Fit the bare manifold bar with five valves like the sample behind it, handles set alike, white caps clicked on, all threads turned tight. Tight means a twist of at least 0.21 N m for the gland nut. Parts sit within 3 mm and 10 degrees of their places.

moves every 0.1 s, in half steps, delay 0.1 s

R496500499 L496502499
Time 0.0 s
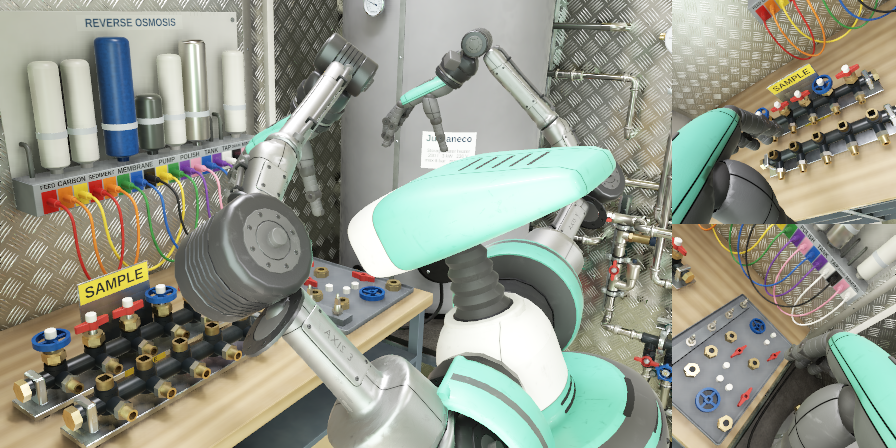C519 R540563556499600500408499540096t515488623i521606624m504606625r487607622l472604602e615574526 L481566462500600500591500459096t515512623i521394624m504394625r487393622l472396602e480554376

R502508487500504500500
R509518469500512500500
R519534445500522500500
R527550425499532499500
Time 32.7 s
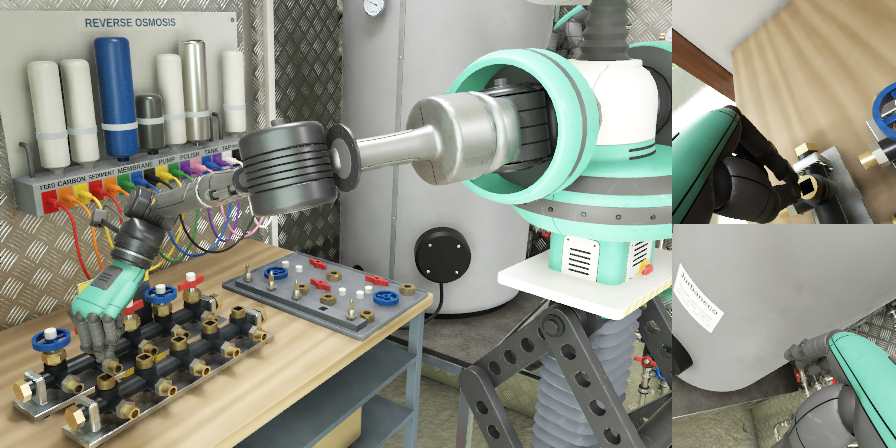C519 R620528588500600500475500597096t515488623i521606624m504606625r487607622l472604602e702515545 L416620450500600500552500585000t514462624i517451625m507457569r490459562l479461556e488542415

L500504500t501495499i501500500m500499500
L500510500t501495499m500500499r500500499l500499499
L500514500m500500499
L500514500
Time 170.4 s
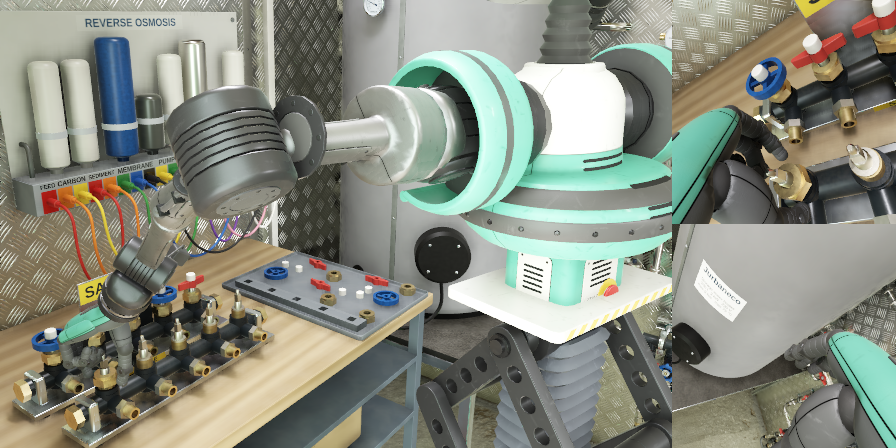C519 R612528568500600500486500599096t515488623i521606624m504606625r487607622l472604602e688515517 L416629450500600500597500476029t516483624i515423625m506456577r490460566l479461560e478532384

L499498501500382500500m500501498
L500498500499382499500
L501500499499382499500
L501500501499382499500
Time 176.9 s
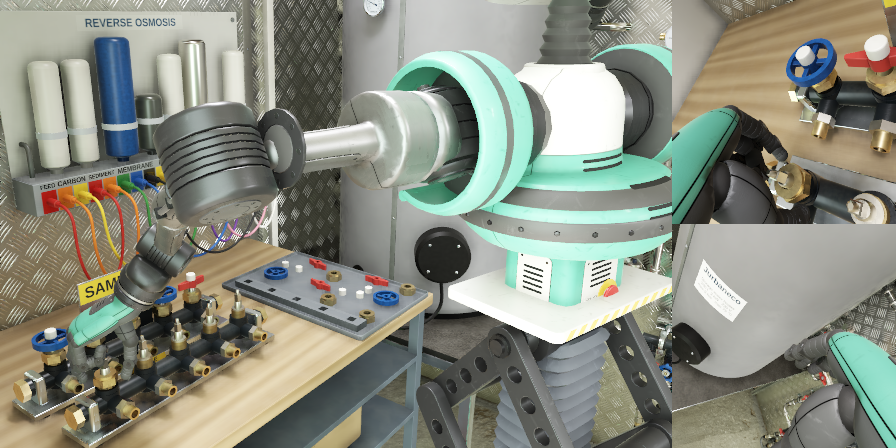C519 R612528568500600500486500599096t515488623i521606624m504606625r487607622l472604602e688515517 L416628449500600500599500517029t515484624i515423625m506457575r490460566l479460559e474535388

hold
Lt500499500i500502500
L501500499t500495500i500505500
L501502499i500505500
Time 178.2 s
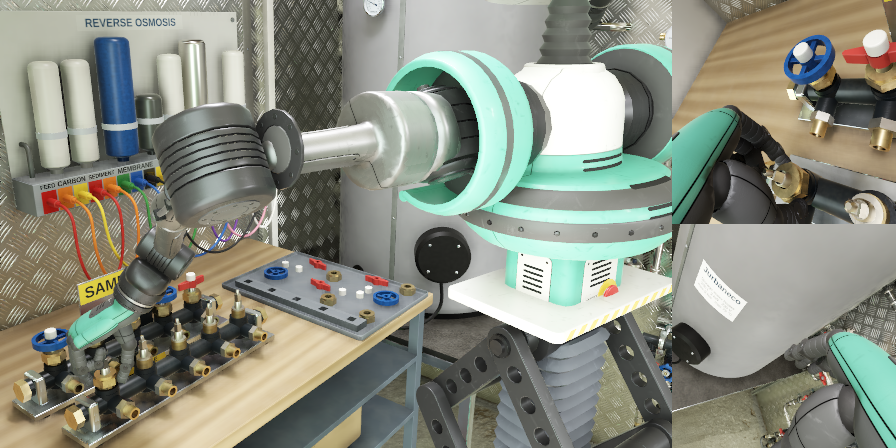C519 R612528568500600500486500599096t515488623i521606624m504606625r487607622l472604602e688515517 L416630449500600500599500517018t515478624i515434625m506456574r490460566l479460559e473535389

L500500500500548500500m500500497r500500497l501500497
L500500500501576499500t502480495i503519494m500500497r500500497
L501500501501592499500t501480495m500500497l501499498e526478472
L501500501500588500500m500500497r500500497l500500498
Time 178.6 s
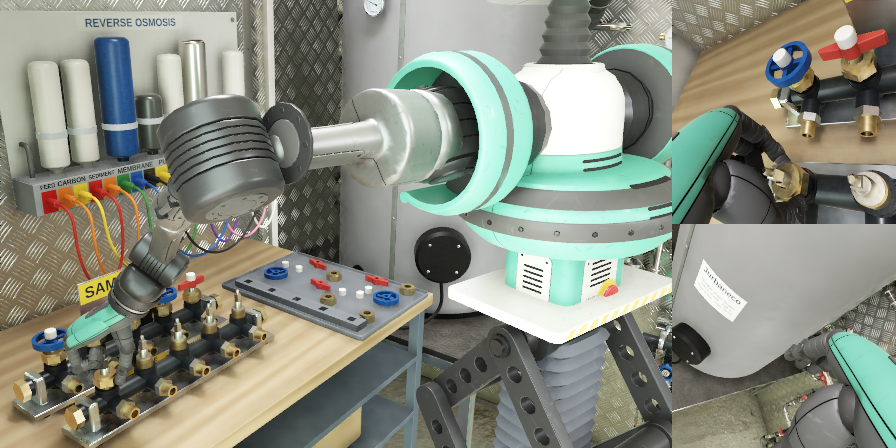C519 R612528568500600500486500599096t515488623i521606624m504606625r487607622l472604602e688515517 L416630449500600500599500487016t515476624i516435625m506456570r490460562l479460556e476533385

L500500500501568501500
L499498499501540501500m500500497r500499497l500500498
hold
L500500500500504500500t501482495m500500497r500499498l500499498
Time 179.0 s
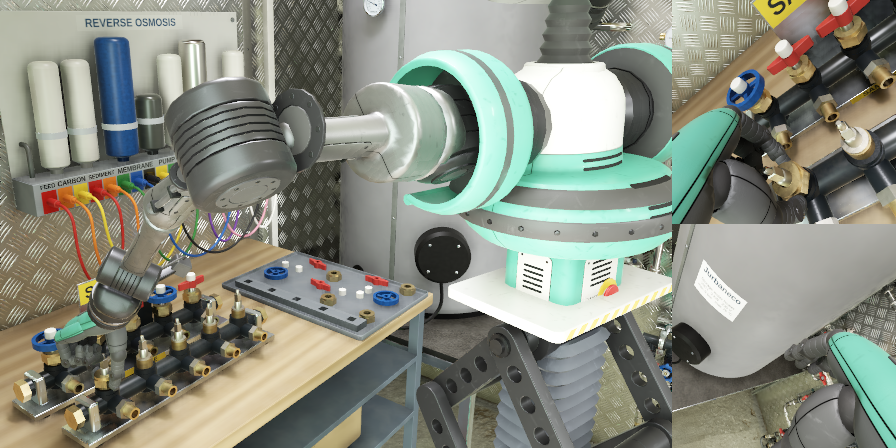C519 R612528568500600500486500599096t515488623i521606624m504606625r487607622l472604602e688515516 L416630450500600500582500443016t515476624i516434625m506456567r490460559l479460554e478529383

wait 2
Lt501481495m500499499r500499499l500499499
hold
L500498500
Lr500499499
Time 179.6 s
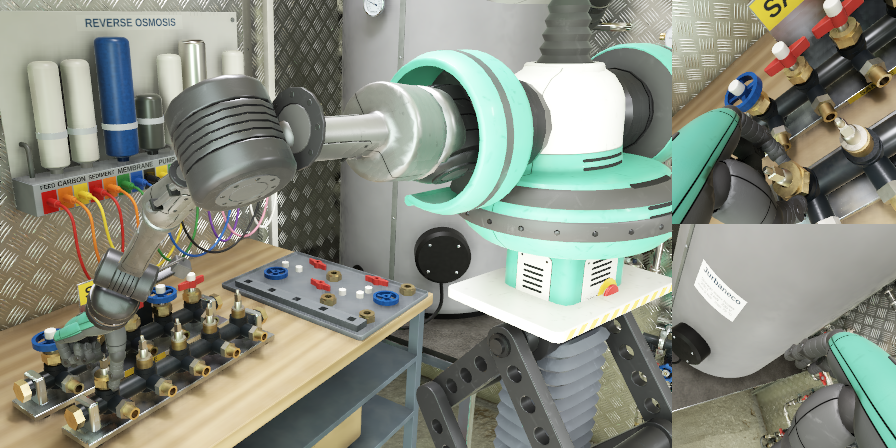C519 R612528568500600500486500599096t515488623i521606624m504606625r487607622l472604602e689515517 L416630449500600500581500441016t516476624i516434625m506455563r490458556l478458551e478529383

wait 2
Lt501489498i501512497
Lt500498500i500502500
Lt500501500i500499500
L501498499t500501500i501499500
Lt500501500i501498500
Lt500502500i500498500
Lt499507500i499491500m500501503r500502502l500501502
Lt499505500m500500506r500501503l500501503
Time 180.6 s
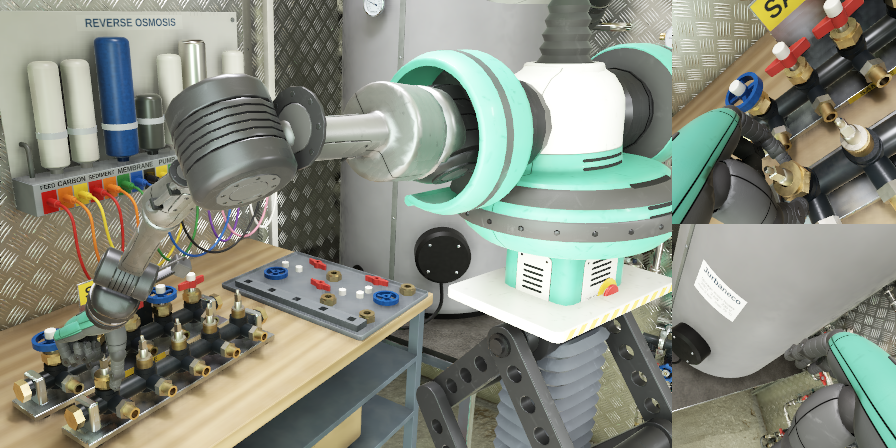C519 R612528568500600500486500599096t515488623i521606624m504606625r487607622l472604602e688515517 L416629449500600500581500441021t516478624i517431626m506455563r490458556l478458551e478529383

Lm500500506r500501507l501502506
Lm500500506r500501506
Lm500501505l500500503
Lm500501504r500500502l500500502
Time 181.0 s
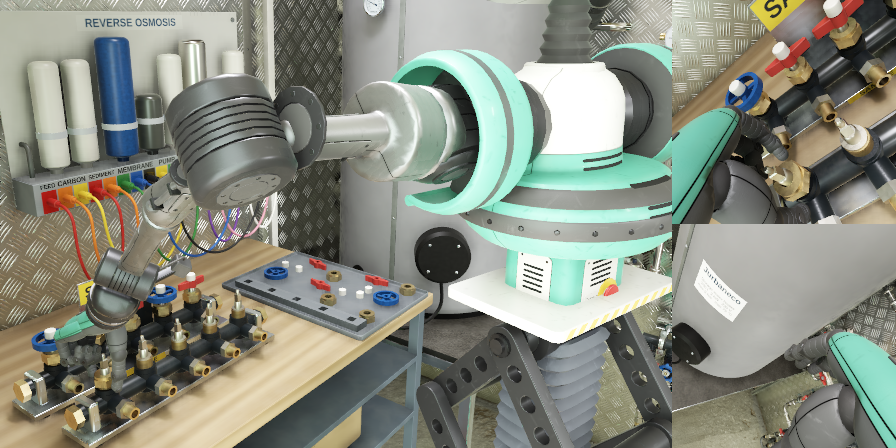C519 R612528568500600500486500599096t515488623i521606624m504606625r487607622l472604602e688515517 L416629449500600500581500441029t515483624i516423626m506455570r490460562l478461557e478529383

Lr500500502
Lr500500502
L500498500l501500501
hold
L500496500
L499494501500498500500
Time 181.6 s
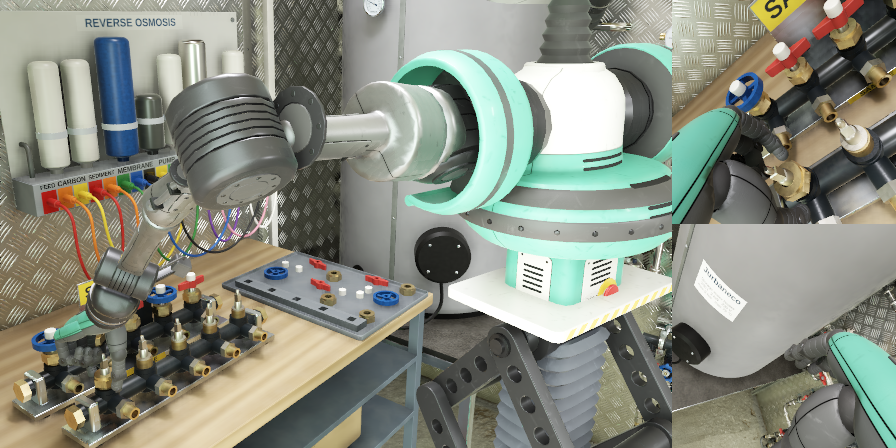C519 R612528568500600500486500599096t515488623i521606624m504606625r487607622l472604602e688515517 L416629449500600500581500441029t515484624i516423626m506456574r490460566l479461559e478529383

L499492501
L499494501500498500500
L500498500500498500500
hold
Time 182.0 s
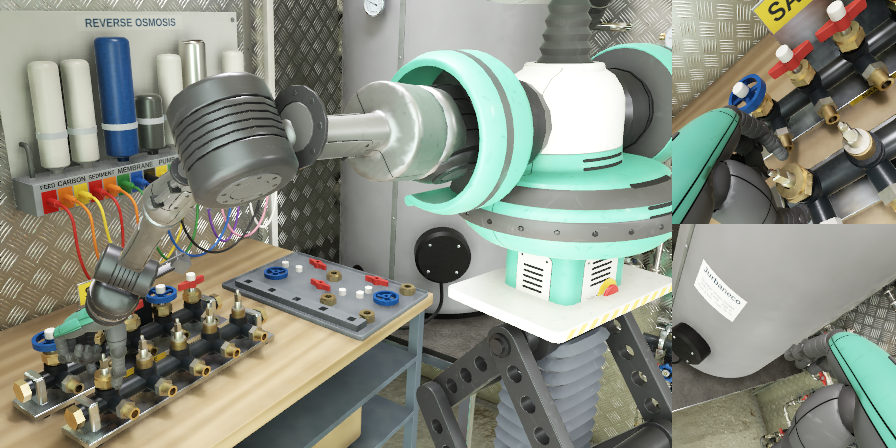C519 R612528568500600500486500599096t515488623i521606624m504606625r487607622l472604602e688515517 L416628450500600500581500442029t515484624i516423626m506456574r490460566l479461559e479528383

hold
L501500499500478500500
L501500499500452500500
L501500501500422500500
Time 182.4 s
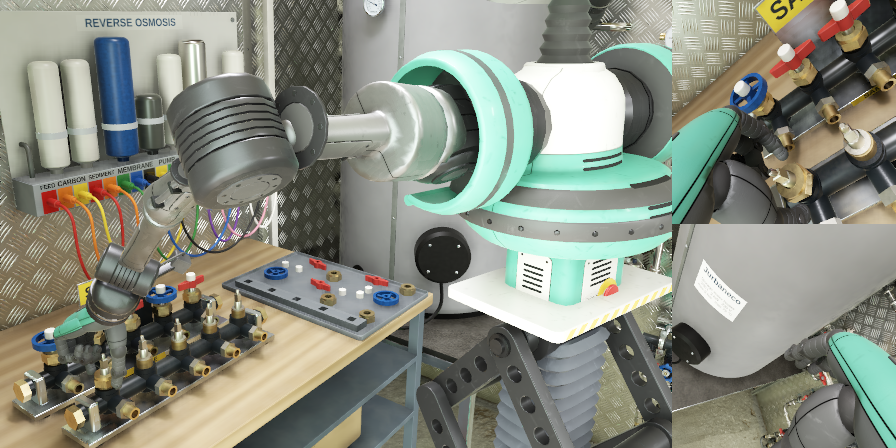C519 R612528568500600500486500599096t515488623i521606624m504606625r487607622l472604602e688515517 L416628449500600500585500447029t515484624i516423626m506456574r490460566l479461559e479529383

L499500501500404500500
L499498501500394500500
L499498501499390501500
L501500501497390500500
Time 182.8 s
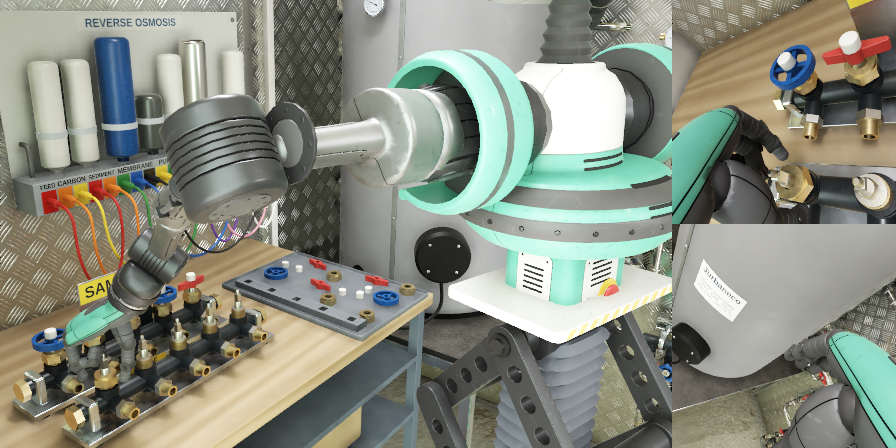C519 R612528568500600500486500599096t515488623i521606624m504606625r487607622l472604602e688515516 L416628449500600501600500505029t515484624i516423626m506456574r490460566l479461559e475534386

L501500501499390499500
L501500501499390499500
L501500501499390499500
L503500500499392499500
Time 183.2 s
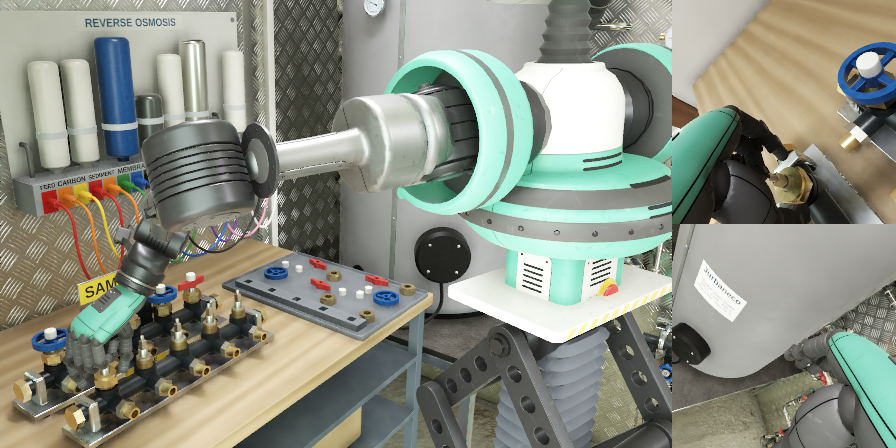C519 R612528568500600500486500599096t515488623i521606624m504606625r487607622l472604602e688515517 L416628449499600501568500573029t515484624i516423626m506456574r490460566l479461559e467541399

L501500501499394499500e475522569
L503500503499406499500
L501498504500424500500
L501500501501454499500
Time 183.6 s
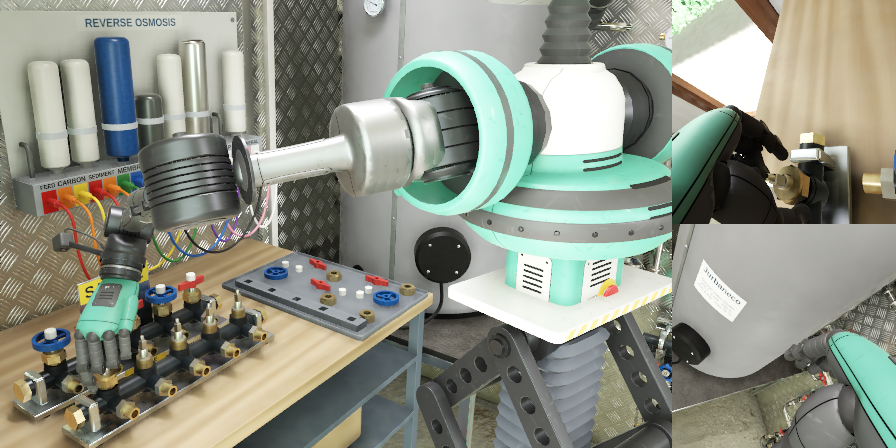C519 R612528568500600500486500599096t515488623i521606624m504606625r487607622l472604602e688515517 L416628449499600500502500600029t515484624i516423626m506456574r490460566l479461559e462546412

hold
hold
hold
L501502501t500495500i499506500
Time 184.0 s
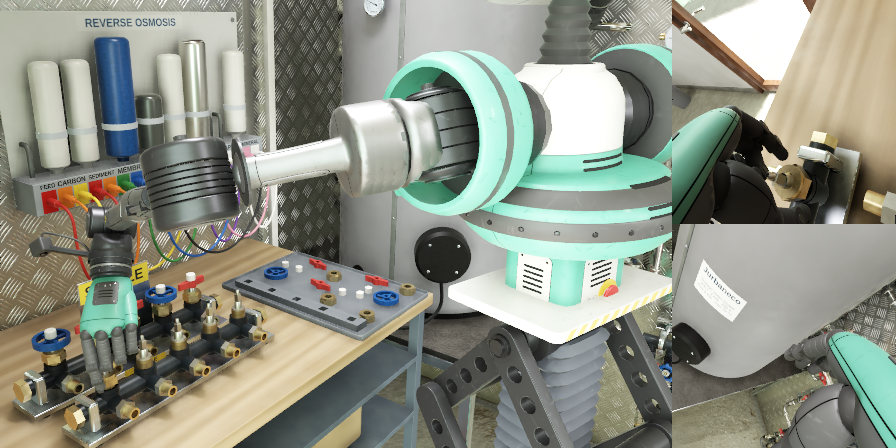C519 R612528568500600500486500599096t515488623i521606624m504606625r487607622l472604602e688515517 L416628449500600500482500598029t515484624i516423626m506456574r490460566l479461559e461547415

L504504501
L504504501t500495500i500506500
L501504499t500496500i500507500
L500506500t500496500i500507500
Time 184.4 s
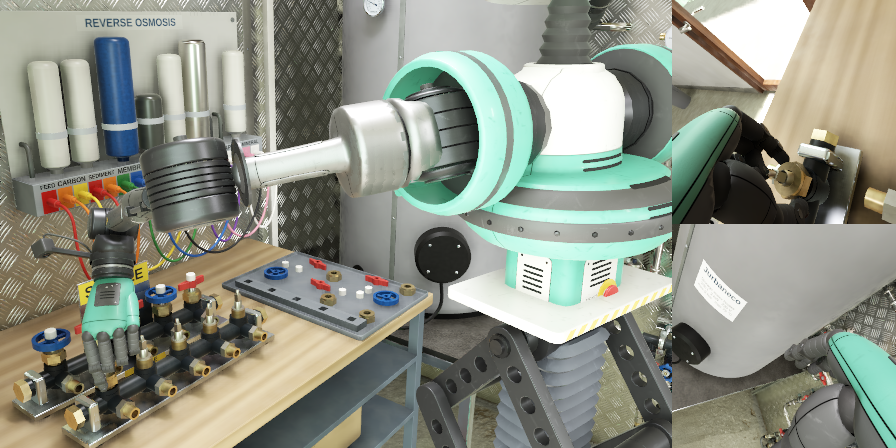C519 R612528568500600500486500599096t515488623i521606624m504606625r487607622l472604602e688515517 L417629450500600500482500598021t515478624i515429626m506456574r490460566l479461559e461547415

L500506500t500496500i500507500
Lt500496500i500502499
Lt500497499i501507498
Lt501490497i502514496m500500498r500500498l500500499
L500502500500504500500t501483495i503521494m500500497r500500497l500500497
